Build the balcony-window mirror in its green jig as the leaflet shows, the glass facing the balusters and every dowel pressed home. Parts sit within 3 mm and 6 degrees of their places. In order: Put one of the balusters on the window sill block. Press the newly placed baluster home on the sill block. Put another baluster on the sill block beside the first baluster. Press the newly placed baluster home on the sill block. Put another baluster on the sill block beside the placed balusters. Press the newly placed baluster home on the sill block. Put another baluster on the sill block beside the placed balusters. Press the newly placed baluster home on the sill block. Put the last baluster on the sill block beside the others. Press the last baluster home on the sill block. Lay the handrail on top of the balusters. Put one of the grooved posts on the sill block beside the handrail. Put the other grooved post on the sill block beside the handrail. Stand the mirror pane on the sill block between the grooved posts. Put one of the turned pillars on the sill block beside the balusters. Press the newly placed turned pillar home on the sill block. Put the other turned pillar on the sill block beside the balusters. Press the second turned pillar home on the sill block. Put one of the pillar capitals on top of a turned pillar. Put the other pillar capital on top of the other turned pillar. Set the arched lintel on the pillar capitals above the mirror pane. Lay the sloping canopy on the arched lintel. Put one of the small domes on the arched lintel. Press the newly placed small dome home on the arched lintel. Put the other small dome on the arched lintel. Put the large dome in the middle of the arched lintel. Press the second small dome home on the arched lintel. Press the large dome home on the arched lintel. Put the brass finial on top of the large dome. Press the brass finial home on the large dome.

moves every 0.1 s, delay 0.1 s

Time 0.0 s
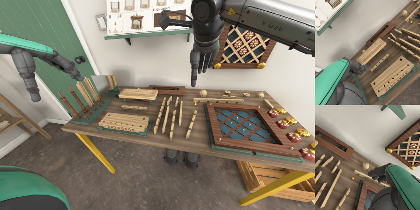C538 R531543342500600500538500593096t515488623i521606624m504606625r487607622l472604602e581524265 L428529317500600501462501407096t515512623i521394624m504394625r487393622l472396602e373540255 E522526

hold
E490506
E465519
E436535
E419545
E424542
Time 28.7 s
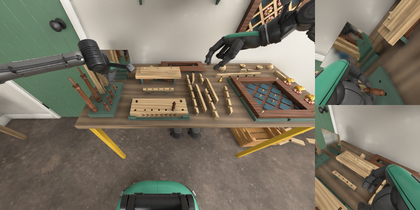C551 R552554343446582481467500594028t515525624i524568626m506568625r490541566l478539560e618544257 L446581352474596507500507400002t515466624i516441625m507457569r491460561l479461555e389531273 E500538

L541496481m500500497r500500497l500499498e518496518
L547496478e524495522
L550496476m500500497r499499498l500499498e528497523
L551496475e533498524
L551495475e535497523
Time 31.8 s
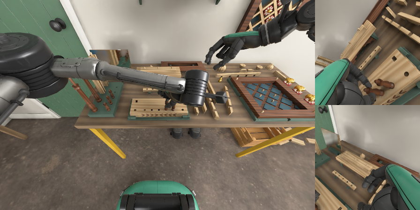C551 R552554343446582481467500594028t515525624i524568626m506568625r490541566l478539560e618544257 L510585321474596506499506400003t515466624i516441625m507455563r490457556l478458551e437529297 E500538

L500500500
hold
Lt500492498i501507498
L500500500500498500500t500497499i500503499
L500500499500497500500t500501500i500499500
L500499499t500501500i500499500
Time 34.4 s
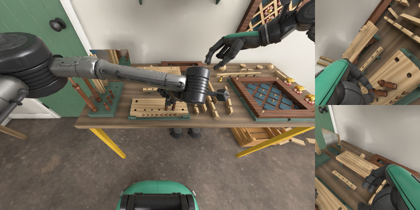C551 R552554343446582481467501594028t515525624i524568626m506568625r490541566l478539560e618544257 L509582321475596507500507400000t514463624i516446625m507457569r490460561l479460555e437529297 E500538

hold
Lm500500497r500499498l500499498
Li502511496
L499501499499500501500t501495498i501505498m500500499
L499501499499498501500t500501500i500499500m500500502r500501501l500501501
Lm500500502
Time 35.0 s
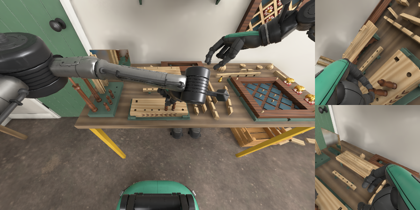C551 R552554343446582481467500594028t515525624i524568626m506568625r490541566l478539560e618544257 L509582321474596506500507400000t515463624i516445625m507456565r490459558l479459552e437529297 E500538

L500500500500499500500t500502500i500499500
Lt500502500i500498500
Lt500504500i499497500
Lt501509501i499489500m500500502r500500503l500500502
Li499488499m500500505l500500504
Lt500504500i499493500m500500505r500500503
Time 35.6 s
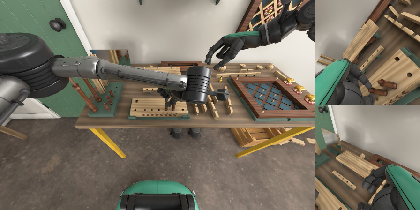C551 R552554343446582481467500594028t515525624i524568626m506568625r490541566l478539560e618544257 L509583321474596506502506400006t514469624i516439625m507456567r491461559l478460554e437529297 E500538

L498500500t500501500i500499500m500500505r500500502l501500504
L489499503m500500502r500500502l500500502
L478499507m500500502r500500502
L465498512l500500501
L456497515500501500500r500500502e455495489
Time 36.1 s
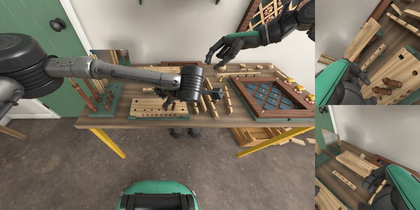C551 R552554343446582481467500594028t515525624i524568626m506568625r490541566l478539560e618544257 L503582323474596506502507400014t515473624i515433625m507457574r491461564l478461559e428529296 E500538

L451496517e452494485
L450496517499501500500r499499501e454495482
L451498516e455498479
L451497517e457499476
L451497517e462499475
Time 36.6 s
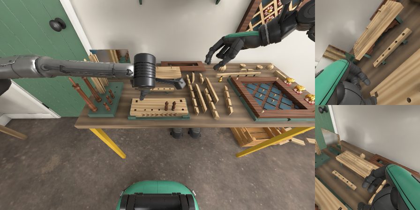C551 R552554343446582481467500594028t515525624i524568626m506568625r490541566l478539560e618544257 L478581332474596506500506400013t515473624i515433625m507457574r490460566l478461560e404527286 E500538

L450497516500501500500e465500473
L451497516
L453496516
L459497514
L466498512
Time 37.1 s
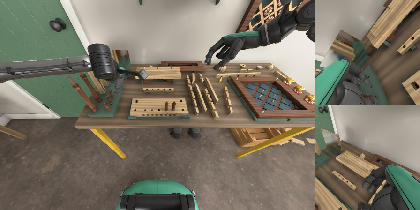C551 R552554343446582481467500594028t515525624i524568626m506568625r490541566l478539560e618544257 L454580340474596506499506400013t515473624i515433625m507457574r490460566l478461560e390528274 E500538

L476499508499501501500
L484499505
L492499503500500500500
hold
hold
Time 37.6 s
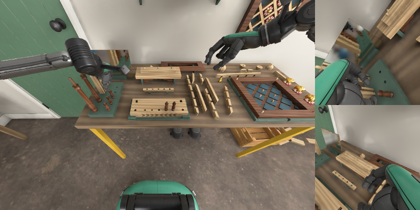C551 R552554343446582481467500594028t515525624i524568626m506568625r490541566l478539560e618544257 L443579344473596505499505400013t515473624i515433625m507457574r490460566l478461560e385529268 E500538

hold
L501506498501499500500
L500512497
L500517498501499499500e499503499
L500517499e500502500
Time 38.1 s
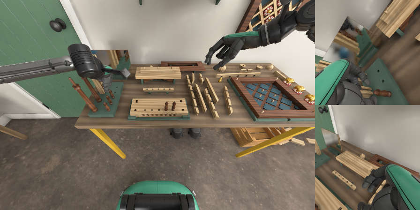C551 R552554343446582481467500594028t515525624i524568626m506568625r490541566l478539560e618544257 L443583344474596506500506400013t515473624i515433625m507457574r490460566l478461560e385530268 E500538

L500514499501500500500
L500510499t500497500i499502500
L500506499t500495500i500504500
L500503500t500495500i500504500
Lt500495500i500504500
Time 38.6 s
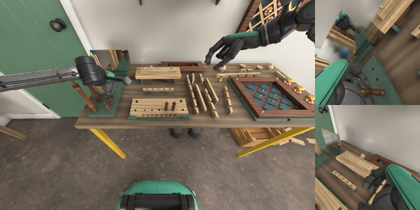C551 R552554343446582481467500594028t515525624i524568626m506568625r490541566l478539560e618544257 L443588344474596507500507400009t515470624i515435625m507457574r490460566l478461560e385531268 E500538

Lt500496500i500504500
Lt500496500i500504500
Li501505500
Lt500496499i500503499
Lt501492497i501507497m500500498r500500498l501500498
